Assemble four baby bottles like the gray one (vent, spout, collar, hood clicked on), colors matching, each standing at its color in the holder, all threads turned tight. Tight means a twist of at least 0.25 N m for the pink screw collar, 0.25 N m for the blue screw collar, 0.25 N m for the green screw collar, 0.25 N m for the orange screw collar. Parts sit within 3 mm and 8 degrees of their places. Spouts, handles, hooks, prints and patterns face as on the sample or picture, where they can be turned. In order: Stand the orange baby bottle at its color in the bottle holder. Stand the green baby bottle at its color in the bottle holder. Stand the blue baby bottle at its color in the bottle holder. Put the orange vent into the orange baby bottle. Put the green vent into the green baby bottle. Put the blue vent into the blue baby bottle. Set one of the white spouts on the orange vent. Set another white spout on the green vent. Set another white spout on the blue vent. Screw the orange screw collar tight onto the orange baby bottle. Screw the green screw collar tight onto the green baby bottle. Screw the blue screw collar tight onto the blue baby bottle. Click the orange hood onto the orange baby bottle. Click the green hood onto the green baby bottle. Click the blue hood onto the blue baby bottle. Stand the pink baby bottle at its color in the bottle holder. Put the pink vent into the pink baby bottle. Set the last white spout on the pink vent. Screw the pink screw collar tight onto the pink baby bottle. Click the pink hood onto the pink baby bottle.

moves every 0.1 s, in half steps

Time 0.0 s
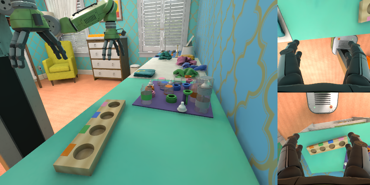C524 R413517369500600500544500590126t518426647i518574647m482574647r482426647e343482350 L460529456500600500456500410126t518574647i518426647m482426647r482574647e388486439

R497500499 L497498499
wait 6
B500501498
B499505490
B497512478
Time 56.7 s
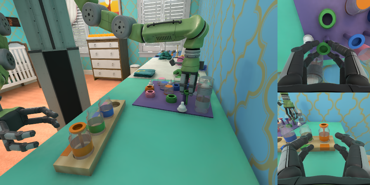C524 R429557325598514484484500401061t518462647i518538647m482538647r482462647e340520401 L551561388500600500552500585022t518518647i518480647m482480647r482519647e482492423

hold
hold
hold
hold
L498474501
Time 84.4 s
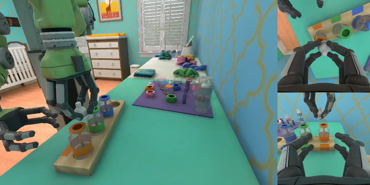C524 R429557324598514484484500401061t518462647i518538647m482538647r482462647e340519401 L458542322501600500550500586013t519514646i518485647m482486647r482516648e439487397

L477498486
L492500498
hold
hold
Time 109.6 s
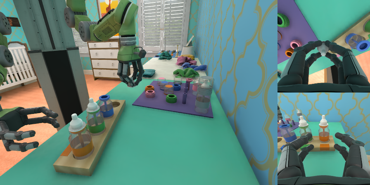C524 R429557324598514484484500401061t518462647i518538647m482538647r482462647e340516399 L485546383500600501419501441006t519509646i518488646m482489646r482510645e435494440

L407484437499532503500
L413486435498532501500
L423486436498530501500
L440488448499524503500
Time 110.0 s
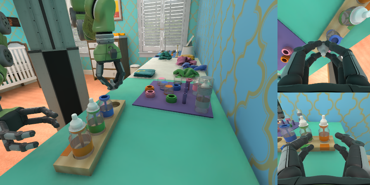C524 R429557324598514484484500401061t518462647i518538647m482538647r482462647e341516399 L470544371501600501409501458006t519509646i518488646m482489646r482510645e433492437

L459490462499516503500i500502499
L479494483
L492498495498502501500
hold
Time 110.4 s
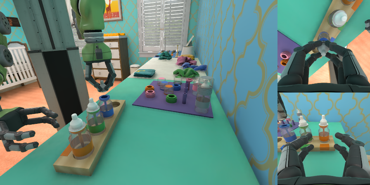C524 R429557324598514484484500401061t518462647i518538647m482538647r482462647e341516399 L462542364500600501405500467006t519509646i518488645m482489646r482510645e433491434

hold
hold
hold
hold
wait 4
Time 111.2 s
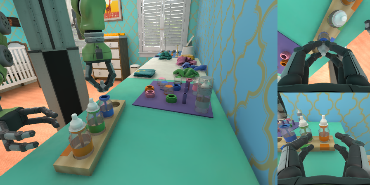C524 R429557324598514484484500401061t518462647i518538647m482538647r482462647e341516399 L462542364499600500405499467006t519509646i518488645m482489646r482510645e433491434

hold
hold
L501500502
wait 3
L498504501497500499500
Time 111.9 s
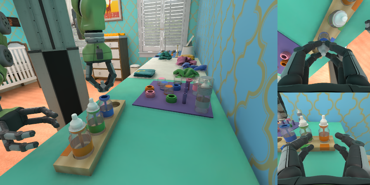C524 R429557324598514484484500401061t518462647i518538647m482538647r482462647e341516399 L463542364499600500405499467006t519509646i518488645m482489646r482510645e433492434

L498510501496500498500
L499516503
L499518503
L498518501
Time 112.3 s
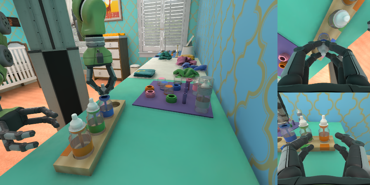C524 R429557324598514484484500401061t518462647i518538647m482538647r482462647e341516399 L462546364500600499405500467006t519509646i518488645m482489646r482510645e433493435

L498516501
L500512500
L499512503
L499508503
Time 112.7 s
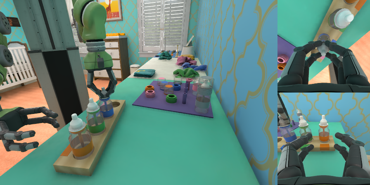C524 R429557324598514484484500401061t518462647i518538647m482538647r482462647e341516399 L463549364500600499405500467006t519509646i518488645m482489646r482510645e433495435

hold
hold
hold
L498496501t500499500i500501500m501501500
L498492501r500499500
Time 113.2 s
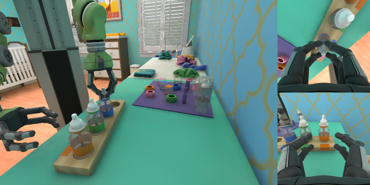C524 R429557324598514484484500401061t518462647i518538647m482538647r482462647e341516399 L463549364500600499405500467006t519510646i518488645m482489646r482510645e433495435

Lt500501500i500499500m500499500r500501500
Lt500502500i500499500m500499500r500502500
Lt500502500i500497500m500498500r500503500
Lt500503500i500497500m500497500r500503500
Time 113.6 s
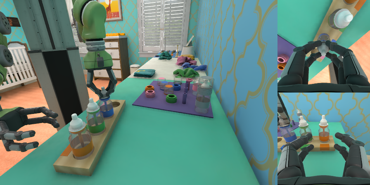C524 R429557324598514484484500401061t518462647i518538647m482538647r482462647e341516399 L462548364500600499405500467008t519511647i518487646m482488646r482511646e433495435

Lt500507500i500493500m500494500r500506500
Lt500510500i500491501m500491500r500508501
Li500493501
Li500497501r500505501
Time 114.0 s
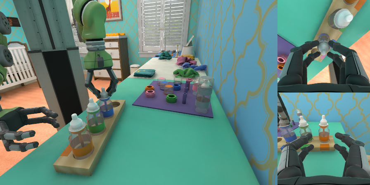C524 R429557324598514484484500401061t518462647i518538647m482538647r482462647e341516399 L462548364500600499405500467026t519521647i518479646m482480646r482519646e433495435

R501500502 L499494503
R514510500 L499476503r500502500
R527522497 L503454505t500502500i500497500m500497500r500504500
R537530495 L515434512500506500500t500508500i500492500m500492500r500509500
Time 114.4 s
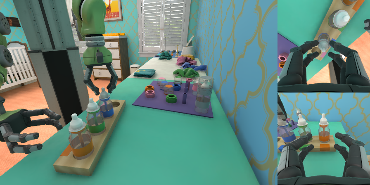C524 R432559324598514484484500401061t518462647i518538647m482538647r482462647e342516397 L463544364500600499405500468028t519522647i518478647m482478646r482522647e433492435

R542534494 L531430523500510500500t500512500i500487500m500487500r500513500
R538530497 L558458539500518500500
R529524498 L580494550501524502500m500493500
R517512501 L591516556501528502500
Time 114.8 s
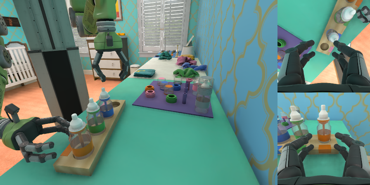C524 R440566323598514484484500401061t518462647i518538647m482538647r482462647e347516390 L474535371500600498402499479052t519534647i518466647m482466647r482534647e435489436

L590526558502528499500i500499500
R498500501 L587532561501528497500
L583532563501526497500
L578534566501526497500
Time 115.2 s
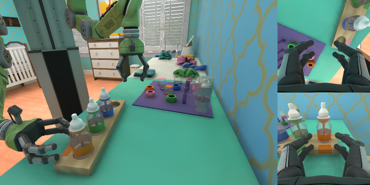C524 R440566323598514484484500401061t518462647i518538647m482538647r482462647e348516390 L490541382499600499400499497053t519534647i518466647m482466647r482535647e439494438

L575534571502528499500
L569534577502528499500
L565534582501528497500
L558534586501526497500
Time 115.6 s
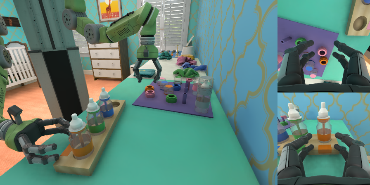C524 R440566323598514484484500401061t518462647i518538647m482538647r482462647e348516390 L508549399499600499402499519053t519534647i518466647m482466647r482535647e444498440

L550534592501526497500
L531534596501528497500
L508534597501528497500
R498498501 L485532595502526499500
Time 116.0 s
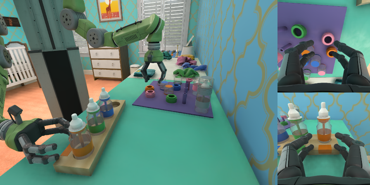C524 R440566323598514484484500401061t518462647i518538647m482538647r482462647e348516390 L515555416499600499407500536053t519534647i518466647m482465647r482535647e443503445

L471530588502524499500
L476524570502518499500
L488516548502514499500
L496508524
